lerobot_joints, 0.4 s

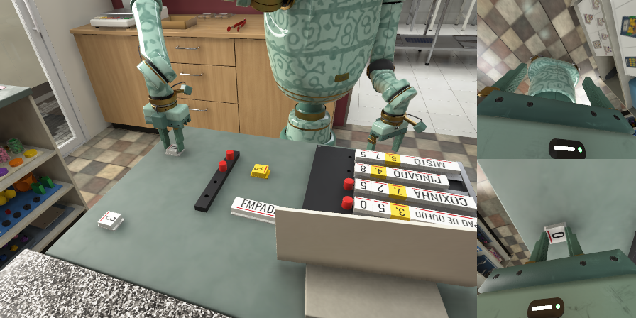R joints 74 116 -104 106 107 -63 -128, 183 -607 882, 0 0 -100, 71 70 0, 33. L joints 12 -1 -37 96 47 -126 82, 345 44 734, 0 0 -100, 0 -100 0, 110. Torso joints 343. Base. Camera 880 -706 1312, -75 31 -58, 42 91 -6
{"right_j1.pos": 73.7, "right_j2.pos": 115.7, "right_j3.pos": -103.7, "right_j4.pos": 106.4, "right_j5.pos": 107.4, "right_j6.pos": -63.4, "right_j7.pos": -127.9, "right_grip.pos": 30, "left_j1.pos": 12.4, "left_j2.pos": -1.0, "left_j3.pos": -37.1, "left_j4.pos": 96.0, "left_j5.pos": 47.4, "left_j6.pos": -126.4, "left_j7.pos": 82.2, "left_grip.pos": 100, "t1.pos": 342.8, "forward.pos": 0.0, "left.pos": 0.0, "turn_left.pos": 0.0}

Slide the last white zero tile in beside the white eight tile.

{"right_j1.pos": 73.9, "right_j2.pos": 118.1, "right_j3.pos": -98.5, "right_j4.pos": 109.7, "right_j5.pos": 109.9, "right_j6.pos": -69.8, "right_j7.pos": -123.2, "right_grip.pos": 1, "left_j1.pos": 12.4, "left_j2.pos": -1.1, "left_j3.pos": -37.0, "left_j4.pos": 96.2, "left_j5.pos": 47.6, "left_j6.pos": -126.7, "left_j7.pos": 82.3, "left_grip.pos": 100, "t1.pos": 341.8, "forward.pos": 0.0, "left.pos": 0.1, "turn_left.pos": 0.0}
